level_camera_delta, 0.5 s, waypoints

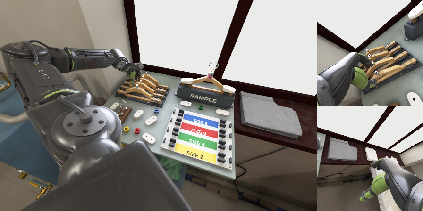R 519 240 153, 0 100 0, 81 0 59, 96, tips 15 -12 123, 21 106 124, 4 106 125, -13 107 122, -28 104 102. L -133 505 644, 0 100 0, -31 0 -95, 41, tips 15 -19 124, 23 -75 125, 6 -75 125, -10 -40 66, -21 -39 60. Base. Head 54 48. Camera 639, 0 74 67, 100 0 0

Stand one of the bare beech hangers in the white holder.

R500500500 L502523500500500500492t500495500i500505500m500504500r500500501l501500500 B500500500
